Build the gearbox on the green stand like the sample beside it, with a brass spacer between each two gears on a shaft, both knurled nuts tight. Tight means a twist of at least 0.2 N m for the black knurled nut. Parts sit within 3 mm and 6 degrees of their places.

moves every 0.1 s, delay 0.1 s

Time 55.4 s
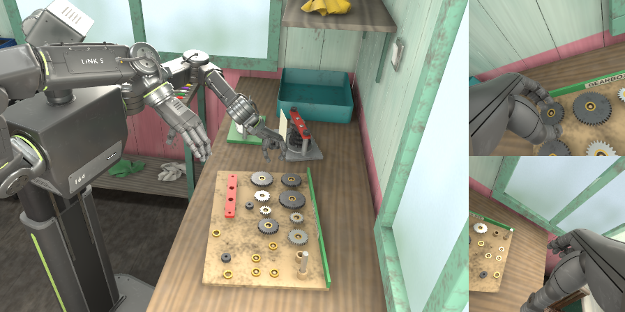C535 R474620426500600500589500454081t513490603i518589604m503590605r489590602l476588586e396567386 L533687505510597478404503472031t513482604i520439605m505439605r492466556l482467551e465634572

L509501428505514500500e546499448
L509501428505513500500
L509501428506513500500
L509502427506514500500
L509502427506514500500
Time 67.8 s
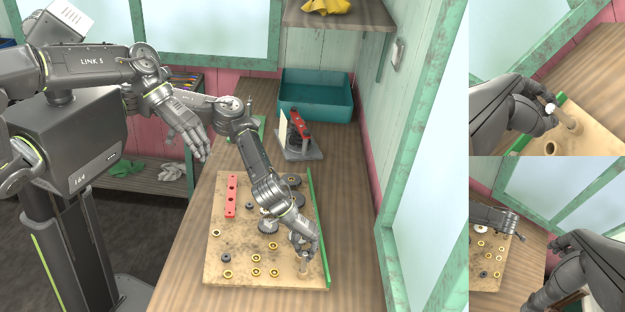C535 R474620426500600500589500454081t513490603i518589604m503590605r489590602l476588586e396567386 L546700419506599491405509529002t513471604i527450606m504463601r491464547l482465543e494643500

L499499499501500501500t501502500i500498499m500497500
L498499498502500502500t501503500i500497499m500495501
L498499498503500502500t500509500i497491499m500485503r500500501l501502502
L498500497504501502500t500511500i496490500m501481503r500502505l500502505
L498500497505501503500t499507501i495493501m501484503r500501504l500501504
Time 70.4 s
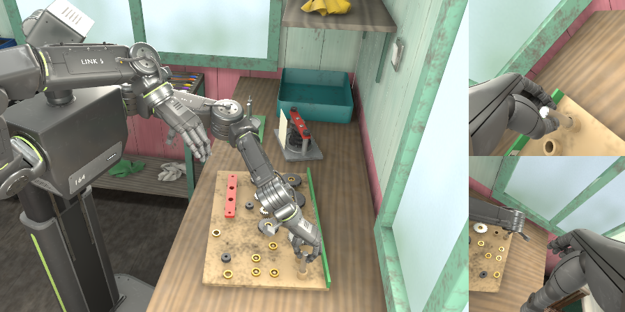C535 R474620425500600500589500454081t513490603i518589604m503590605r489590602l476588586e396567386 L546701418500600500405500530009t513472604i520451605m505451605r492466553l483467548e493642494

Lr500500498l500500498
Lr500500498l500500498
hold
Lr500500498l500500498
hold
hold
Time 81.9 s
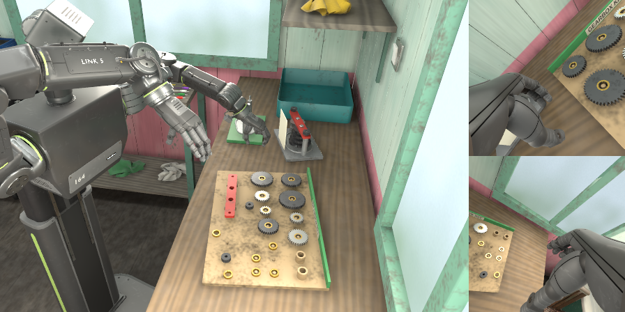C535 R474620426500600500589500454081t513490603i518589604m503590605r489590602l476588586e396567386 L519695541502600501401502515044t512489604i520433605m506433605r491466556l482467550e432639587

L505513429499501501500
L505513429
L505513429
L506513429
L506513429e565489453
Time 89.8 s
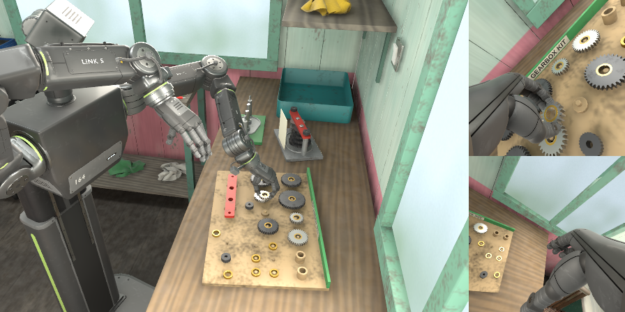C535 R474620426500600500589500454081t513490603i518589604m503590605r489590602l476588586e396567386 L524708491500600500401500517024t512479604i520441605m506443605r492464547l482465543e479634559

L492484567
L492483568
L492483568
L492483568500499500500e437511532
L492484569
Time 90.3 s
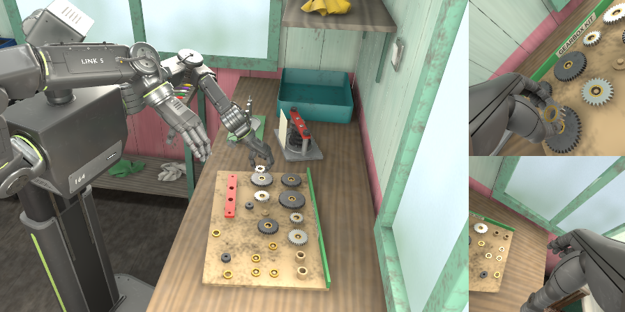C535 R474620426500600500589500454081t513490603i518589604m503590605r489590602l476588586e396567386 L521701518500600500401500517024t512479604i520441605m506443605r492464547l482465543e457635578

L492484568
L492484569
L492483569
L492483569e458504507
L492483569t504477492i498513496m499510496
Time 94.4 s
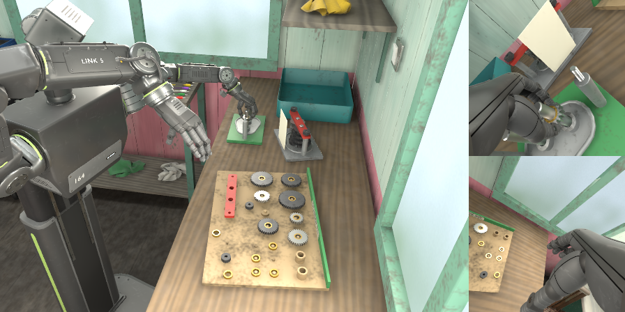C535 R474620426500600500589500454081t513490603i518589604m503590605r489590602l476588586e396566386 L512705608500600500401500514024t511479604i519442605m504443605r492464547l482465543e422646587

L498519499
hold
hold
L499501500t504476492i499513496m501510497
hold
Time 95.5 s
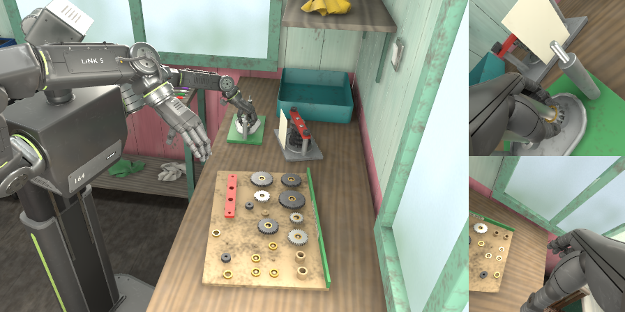C535 R474620426500600500589500454081t513490603i518589604m503590605r489590602l476588586e396566386 L512713608500600500401500514025t511479604i520441605m506442605r492464547l482465543e423649586

L499495500t500501500m500499500
L499487500t500501500i499498500m500498500
L499477499t500502500i500498500m500498500
L499463499t500506500i500494500m500495500r500501501l500501501e493491502
L498452499t501511500i500490500m500490500r500502503l500500502
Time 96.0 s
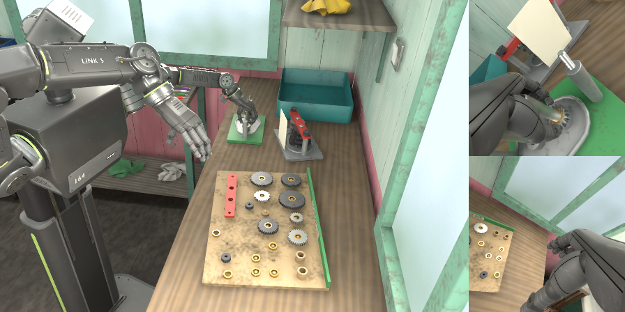C535 R474620426500600500589500454081t513490603i518589604m503590605r489590602l476588586e396566386 L512708608500600500401500514031t511482604i520438605m506439605r492464547l482465543e422648587

L499448496t501514500i500486500m500485500r500501505l500502504
L501451492t501516500i500483500m500483500l500501502
L504461482t501517500i500485500m499482500r500500502l501502503
L508473470t501515498i500490499m499486499r500500502l501501503
L512485457i500493498
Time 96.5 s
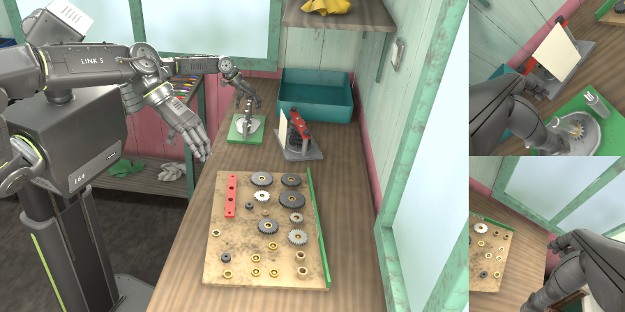C535 R474620426500600500589500454081t513490603i518589604m503590605r489590602l476588586e396567386 L513690605500600500401500514077t512505605i520415606m505416606r492466552l482467547e420642588

L516493447t500503499i500497499m500497500r500500502
L518497440t500501500l500500501e511495500
L519500435500501500500r500500502
L519503433
L520506432
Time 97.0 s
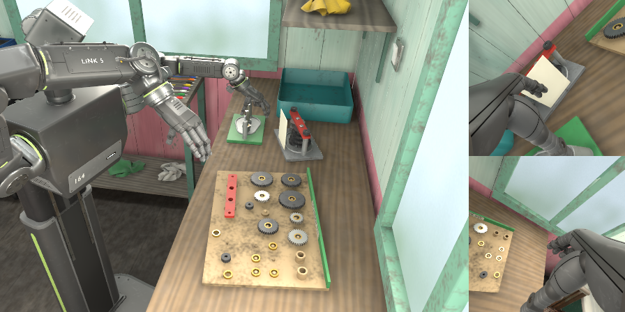C535 R474620426500600500589500454081t513490603i518589604m503590605r489590602l476588586e396566386 L520688583500600501401500514081t513511603i520411604m505411605r492466555l482468550e422639588

L519510433
L519513433
L519514433e539499492
L519515433500501499500
L520514433
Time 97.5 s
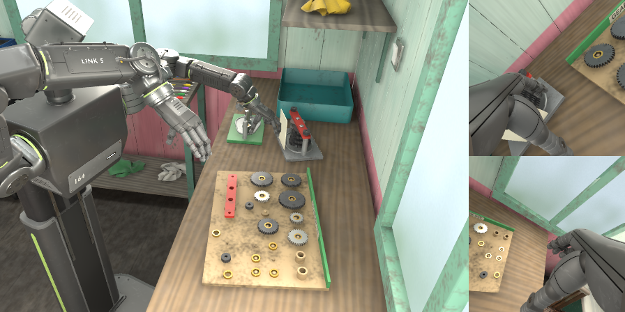C535 R474620426500600500589500454081t513490603i518589604m503590605r489590602l476588586e396566386 L528693556499600501401499515081t513511603i520411604m505411605r492466555l482468550e435636586

L519515434
L519515434
L519515434499501500500
L519515433
L519515433
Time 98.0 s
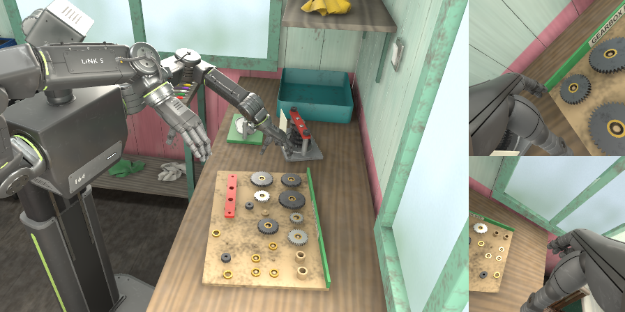C535 R474620426500600500589500454081t513490603i518589604m503590605r489590602l476588586e396567386 L537699529500600501401500516081t513511603i520411604m505411605r492466555l482468550e455635579

L519515433
L519514434
L517513438500501499500
L515511445e537500458
L512509456
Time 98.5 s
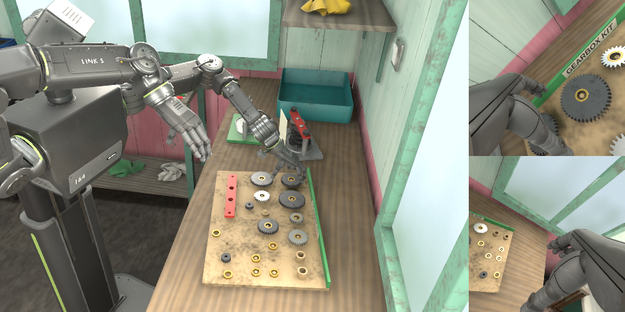C535 R474620426500600500589500454081t513490603i518589604m503590605r489590602l476588586e396567386 L545706503500600501401499516081t513511603i520411604m505411605r492466555l482468550e475634563

L509506468
L505503481
hold
hold
hold
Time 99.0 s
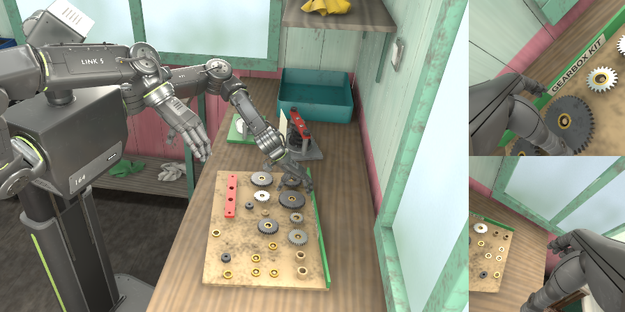C535 R474620426500600500589500454081t513490603i518589604m503590605r489590602l476588586e396567386 L549708493500600501401500517081t513511603i520411604m505411605r492466555l482468550e483634553

hold
L498505499
L497512499
L496518499
L496521500
L497519500
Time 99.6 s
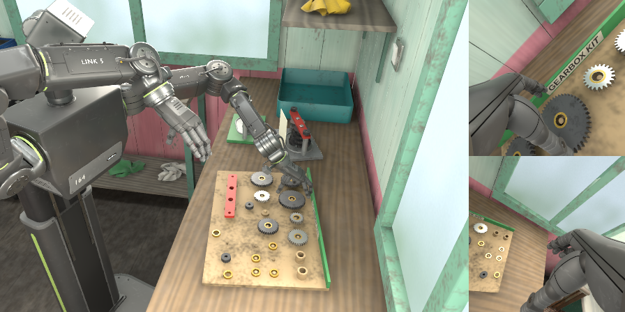C535 R474620426500600500589500454081t513490603i518589604m503590605r489590602l476588586e396567386 L548711493500600500401500517081t513511603i520411604m505411605r492466555l482468550e484636552

L498515500
L499509500
hold
hold
hold
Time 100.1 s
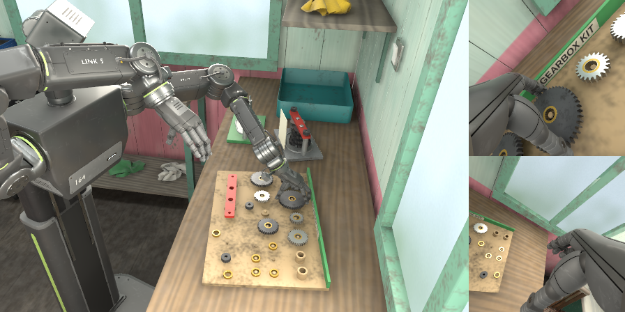C535 R474620426500600500589500454081t513490603i518589604m503590605r489590602l476588586e396567386 L548717493500600501401500517081t513511603i520411604m505411605r492466555l482468550e484638551

hold
Lt500495501i500505501m500505500
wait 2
Li500499500m500504500
L498498499t500488502i500505501
Lt501470502i499515502m500512500r500500498l500499499
Lt502454498i499524502m500521499l501500498
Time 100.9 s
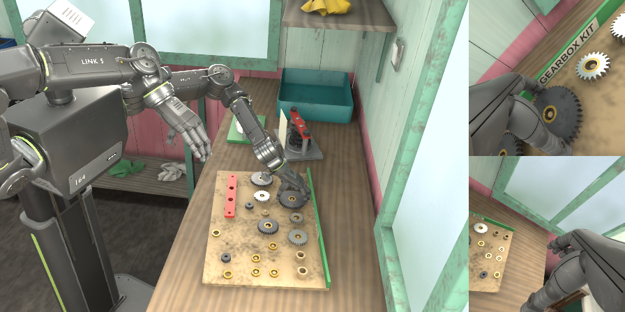C535 R474620426500600500589500454081t513490603i518589604m503590605r489590602l476588586e396567386 L548717493500600501401500517080t512507604i520414605m505415605r492466555l482468550e484638551

Lt503451495i498525502m500524498r500500498l501500498
Li498526502r500500498l501500498
Li498526501m500524498r500500498l500500498
Li498527501r500500498l500500498
Lt503453495i498526501r500500498l500500498
Lt503455495i498525501m500523498r499500498
Lt503456496i498524501m500522498r499500498l500499498
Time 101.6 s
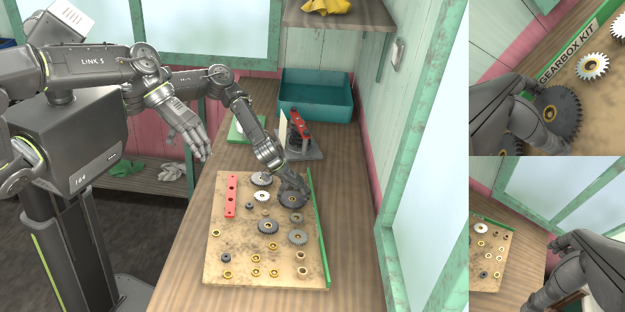C535 R474620426500600500589500454081t513490603i518589604m503590605r489590602l476588586e396567386 L548717493500600501401500517077t512505604i520416605m505416605r492466550l482467545e484638551

hold
Lr500499498
L499497500
L499494500
L498487501t503454495i498525501m500523498r500499499l500499499
L497479504
L495476512
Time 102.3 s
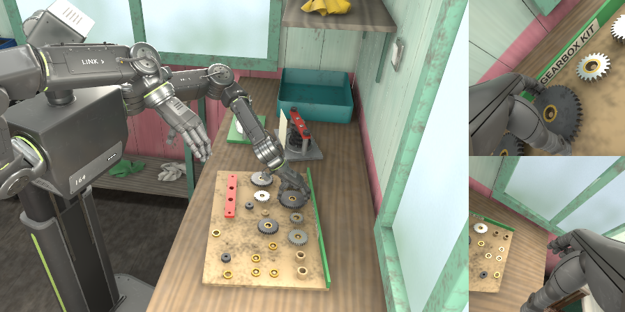C535 R474620426500600500589500454081t513490603i518589604m503590605r489590602l476588586e396567386 L548716493500600501401500517077t513505604i520415605m505416605r492465548l482466543e484638551

L492476524t501456496i498525502m501522498r500499499
L489479538t501458497i498523502m501521499
L485481552t501460498m501520499
L483481561t501459498
L481481567500499500500t502456496i498524501m500522498
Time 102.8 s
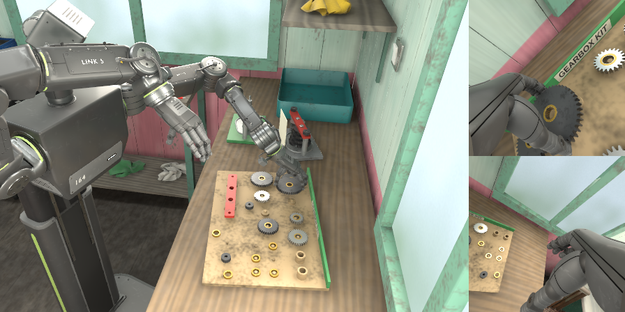C535 R474620426500600500589500454081t513490603i518589604m503590605r489590602l476588586e395567386 L545708504500600500401500517077t513505604i520415605m505416605r492464547l482465543e477635562

L480480568t502453495i498525501m500523498
L480479569t503452495i498526501m500524498
L480480569t503453495
L481480569t503455496i498525502m500523498
L481480570t503457496i498524501m500522498e450505522
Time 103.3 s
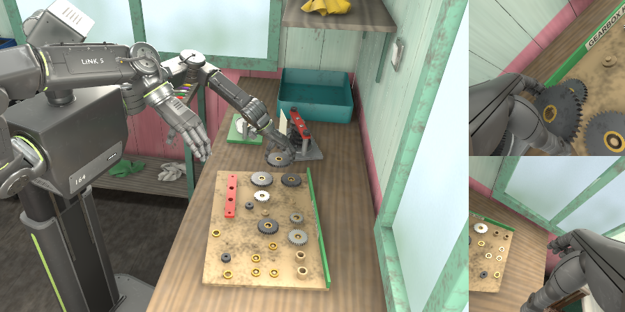C535 R474620426500600500589500454081t513490603i518589604m503590605r489590602l476588586e395567386 L538701531500600500401500516076t512505604i520416605m505416605r492464547l482465543e457635578

L481480570500499500500t503458497i497523502m500521499
L480480569
L480481569t503456496
L480480569t503454495i498526501m500523498
L480481570t502453495i498527501m500524498e469505506
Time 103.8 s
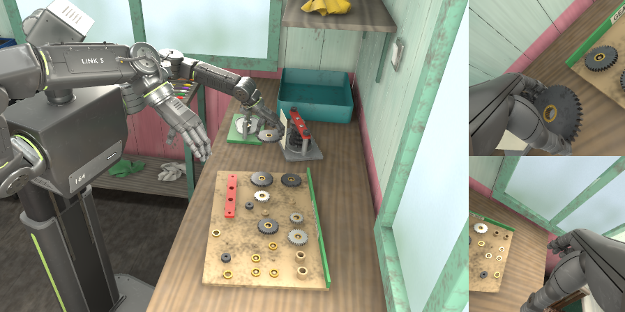C535 R474620426500600500589500454081t513490603i518589604m503590605r489590602l476588586e396567386 L531694559500600500401500515077t513505604i520415605m505416606r492464547l482465543e437637586

L480482570e474507504
L480485570501499500500t502454495i498526501e479509502
L480489570t502455496i498524501m501522498
L480493571t502456496m501521498
L480497570t502457497i499523502
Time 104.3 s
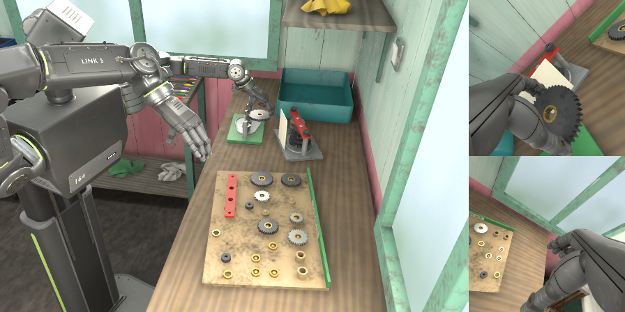C535 R474620426500600500589500454081t513490603i518589604m503590605r489590602l476588586e396566386 L523688588500600500401500515077t513505604i519416605m505416606r492464547l482465543e426639588

L480497569t502456496i499524501
L482498563500499500500t502454496i498525502m501522498
L484498553t502452495i498526501m500523498
L488501540
L492507526
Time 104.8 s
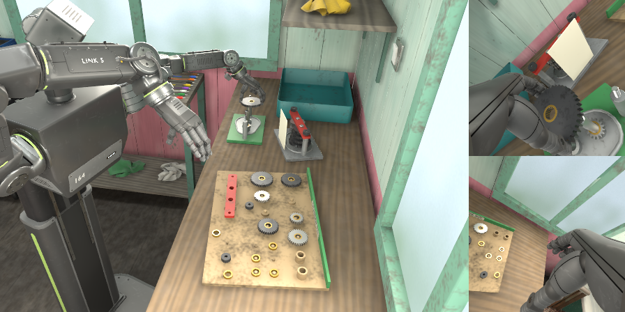C535 R474620426500600500589500454081t513490603i518589604m503590605r489590602l476588586e396566386 L516688615500600499401500514077t513505604i520416605m505416606r492464547l482465543e427641587

L495509514
L497506506
hold
hold
hold
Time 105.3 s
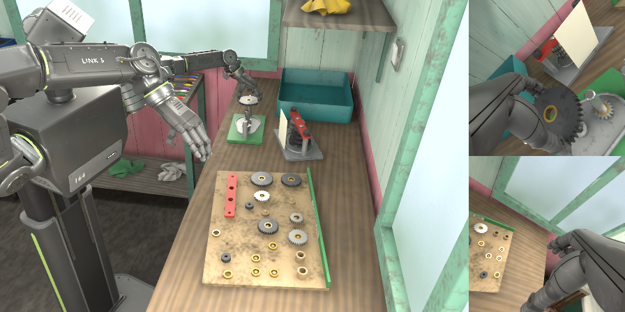C535 R474620426500600500589500454081t513490603i518589604m503590605r489590602l476588586e396566386 L515691622500600500401500513077t512505604i520416605m505416606r492464547l482465543e430642587

hold
L498499500
L499501501
L499503501
L498504501
L498504500
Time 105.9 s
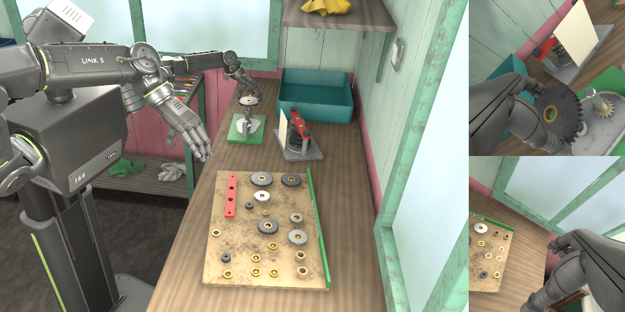C535 R474620426500600500589500454081t513490603i518589604m503590605r489590602l476588586e396566386 L515692623500600500401500514077t512505604i520416605m505416606r492464547l482465543e431642587

L498504500
L498504499
L498504499
hold
L498500499
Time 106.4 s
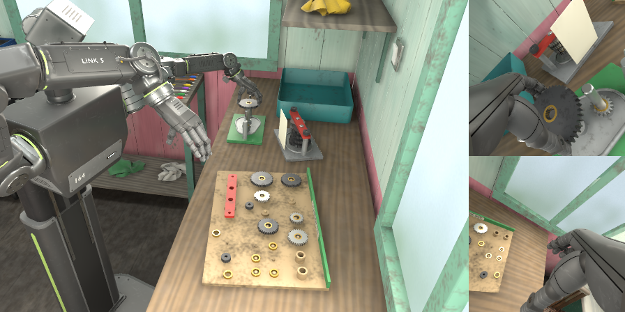C535 R474620426500600500589500454081t513490603i518589604m503590605r489590602l476588586e396566386 L515695623500600500401500513077t512505604i520416605m505416606r492464547l482465543e431643586

hold
hold
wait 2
L499505499
L499513499t503452495i497527501
L498524499
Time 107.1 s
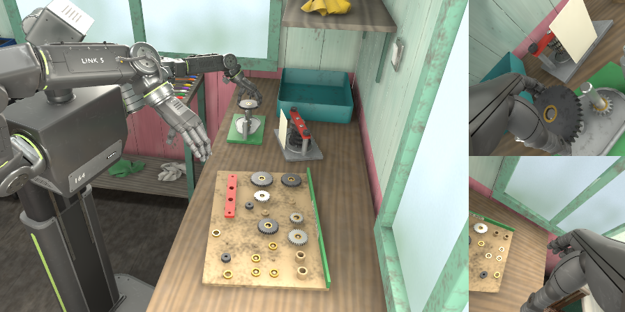C535 R474620426500600500589500454081t513490603i518589604m503590605r489590602l476588586e396566386 L515697623500600500401500513077t512505604i520416605m505416606r492464547l482465543e431643586

L498530499
L498532500
L498530500
L498523499
L499516499
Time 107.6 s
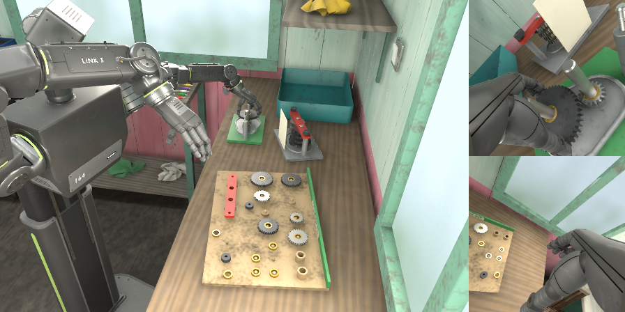C535 R474620426500600500589500454081t513490603i518589604m503590605r489590602l476588586e396566386 L514709623500600500401500513077t513505604i520416605m505416606r492464547l482465543e434648585

L499508499
hold
hold
hold
hold
Lt501475502i499513502m501512500
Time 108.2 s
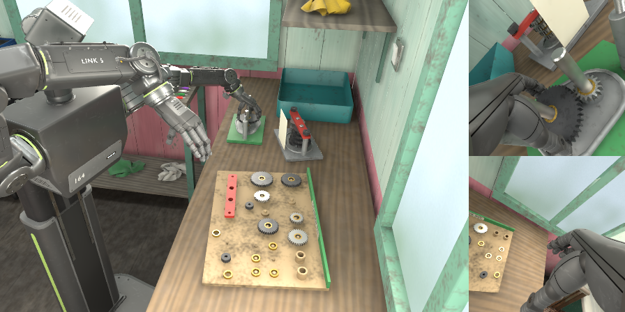C535 R474620426500600500589500454081t513490603i518589604m503590605r489590602l476588586e396566386 L514713623500600500401500514077t513506604i520416605m505417606r492464547l482465543e436650584

Lt499500500i500500501m500500501
L498497499t500501500i500499500m500499500
L498495499t500501500i500499500m500498500
L498487499t500501500i500499500m500498500
L498477499t500501500i500497499m500497500
L498462499t500502499i500495498
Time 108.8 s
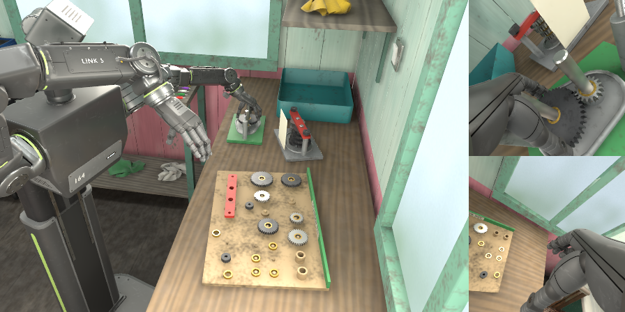C535 R474620426500600500589500454081t513490603i518589604m503590605r489590602l476588586e396566386 L515712623500600500401500513081t513509604i520415606m505414606r492464547l482465543e435650584

L498452499i500497499m500498499r500500503l501502502
L499448496m500498499r500502505l500501504
L499451491r500503504
L499461480r500502504l500500502
L500473469500501500500r500500503l500501503
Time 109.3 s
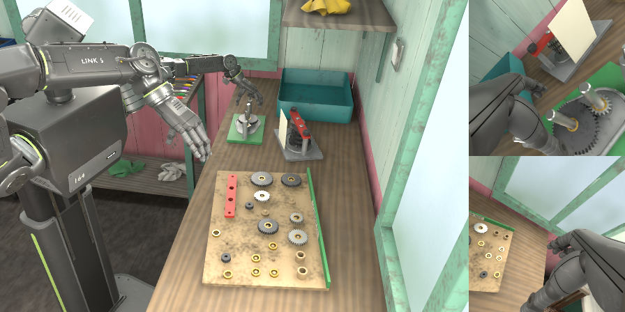C535 R474620426500600500589500454081t513490603i518589604m503590605r489590602l476588586e396566386 L515696623500600500401500513081t513510603i520410604m505411605r492465551l482467545e431643587

L502484455l501501503
L503492445500502500500r500500502
L503497436e483497502
L504499431500502500500l500500501e486497501
L504500429499502500500
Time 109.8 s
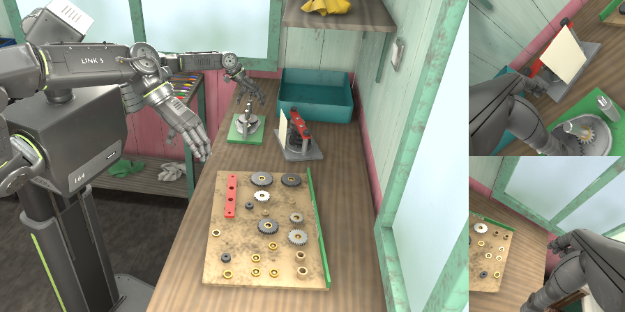C535 R474620426500600500589500454081t513490603i518589604m503590605r489590602l476588586e396566386 L516688608500600501401500515081t513511603i520411604m505411605r492466555l482468549e423639588

L504500428499502499500
L503501428499503500500
L504503428
L504506428499502500500e516498499
L504508428499502500500
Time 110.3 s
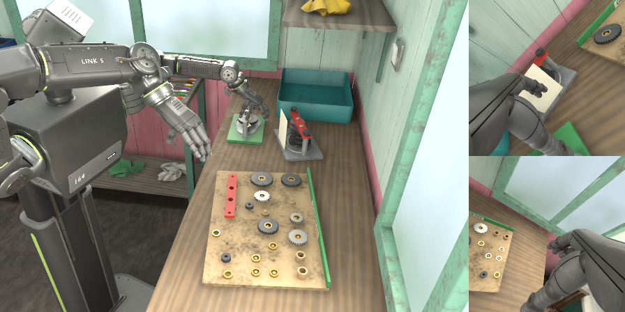C535 R474620426500600500589500454081t513490603i518589604m503590605r489590602l476588586e396567386 L518688577500600501402500517081t513511603i520411604m505411605r492466555l482468550e422637588

L504509428
L504510429499502500500
L504511429499502500500
L504511429500503499500
L503511429
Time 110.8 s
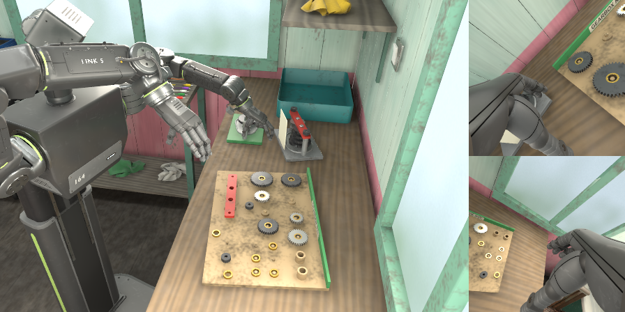C535 R474620426500600500589500454081t513490603i518589604m503590605r489590602l476588586e396567386 L520692548500600501402500520081t513511603i520411604m505411605r492466555l482468550e432636587

L504510429500502500500
L504510429499502500500
L504510429499502500500
L503511429
L503511429499502500500
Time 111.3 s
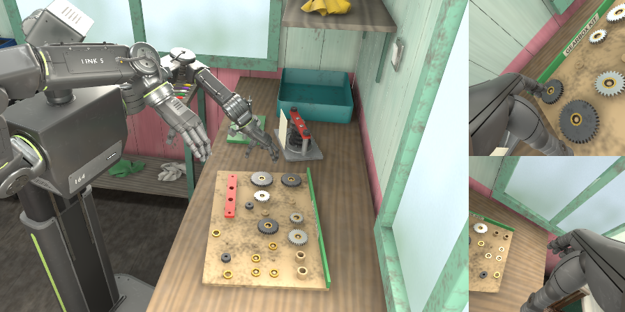C535 R474620426500600500589500454081t513490603i518589604m503590605r489590602l476588586e396567386 L523697520500600501403500523081t513511603i520411604m505411605r492466555l482468550e452634581

L504510429e557497459
L504510429500502499500e555498453
L504510429500502499500e552498448
L504510429500502499500e548500444
L504510429500502500500e543502441
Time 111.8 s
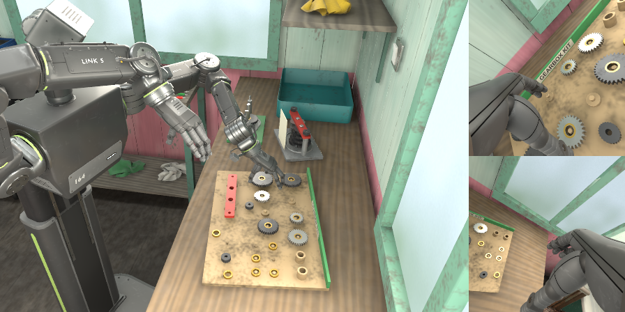C535 R474620426500600500589500454081t513490603i518589604m503590605r489590602l476588586e396567386 L525702491500600501403500525081t513511603i520411604m505411605r492466555l482468550e475634564

L503511430500502500500e538504438
L503510430499502500500e532507437
L503510430499502499500e527508435
L503509435499502499500e521508438
L503509441
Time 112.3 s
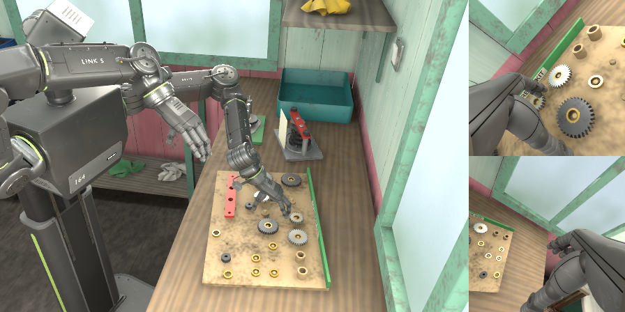C535 R474620426500600500589500454081t513490603i518589604m503590605r489590602l476588586e396567386 L527706466499600501404499527081t513511603i520411604m505411605r492466555l482468550e490635539

L502507454
L501505466500501500500
L500502480
hold
hold
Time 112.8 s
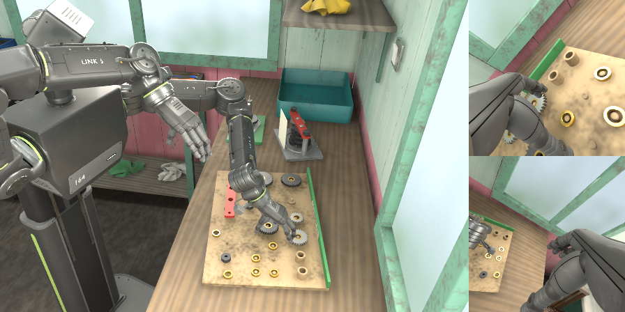C535 R474620425500600500589500454081t513490603i518589604m503590605r489590602l476588586e396567386 L528709444500600501404499529081t513511603i520411604m505411605r492466555l482468550e494638522

hold
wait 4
L499500501
hold
hold
hold
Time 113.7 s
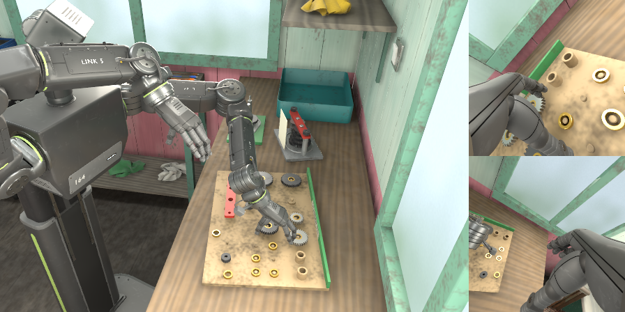C535 R474620426500600500589500454081t513490603i518589604m503590605r489590602l476588586e396567386 L528710444500600501404500529081t513511603i520411604m505411605r492466555l482468550e495638521

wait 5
L498509499t500488502i500505501m501505500
L498519499499501499500t500483502i500511501m501511500
L498525499t500483501i500513501m500512500
L499523500t500488500i500512500m500512500
L498516500t499489500i500511500m500512500
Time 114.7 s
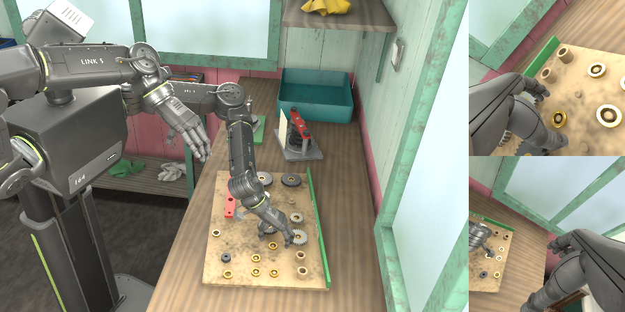C535 R474620426500600500589500454081t513490603i518589604m503590605r489590602l476588586e396567386 L528714444500600500405500530063t513496605i520421606m506420605r492466555l482468550e494641520

L498508500500500500500t499495500i500511500m500512500
Lt500495500i500504500m500505500
L499500500i500505500m500505500
Lt501493499i500504499m500503499
Lt502477494i499513498m500512497r500500498l500499498
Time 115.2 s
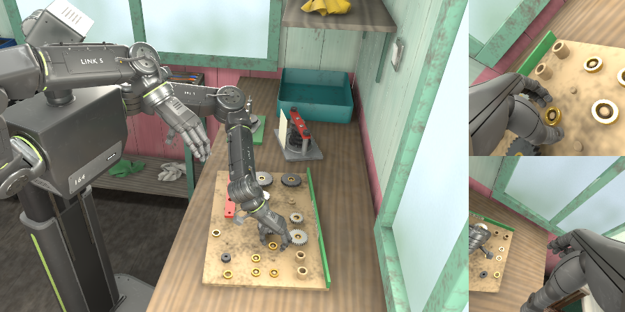C535 R474620426500600500589500454081t513490603i518589604m503590605r489590602l476588586e396567386 L528718444500600500405500530039t513486605i520434606m505435605r492466555l482468550e494643520

Lt504463486i498520495m499518494l501500498
Lt504465483i498520494m499519493r500500497l501500498
Lt503469485i498519494m499517494l501500498
Lr500500498
Lt504472485r500500498l500500498
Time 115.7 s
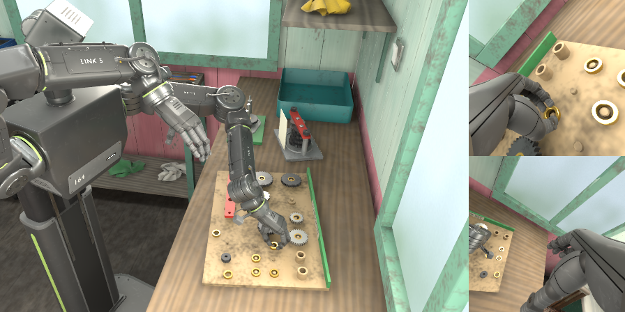C535 R474620426500600500589500454081t513490603i518589604m503590605r489590602l476588586e396567386 L528718443500600500405500530014t512470602i519445604m504444603r492466552l483467547e494643520

Lr500500498l500500498
Lt505474487i499514496m501513495r500500498
Lt505477489i499512496m501512495r500500498l500500498
Lt504480491i499511497m501511496r500499498l500499498
Lt503483493i498509497m500509497
